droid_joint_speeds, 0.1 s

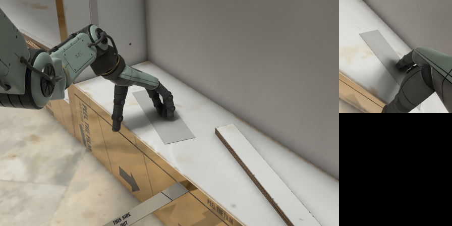R joints 1 31 51 -32 -62 51, 735 -101 227, -10 -7 -99, 71 -70 -2, 115, tips 19 -13 147, 27 125 149, 5 125 150, -16 126 146. Torso joints 154. Camera -460 -413 974, 84 17 -51, 18 -98 -3

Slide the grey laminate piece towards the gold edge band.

[-0.02, -0.16, 0.28, 0.02, -0.11, -0.05, 0.00, 0.000, 0.000, 0.000, 0.000, 0.000, 0.000, 0.000, 0.000, 0.000, 0.000, 0.000, 0.000, 0.000]
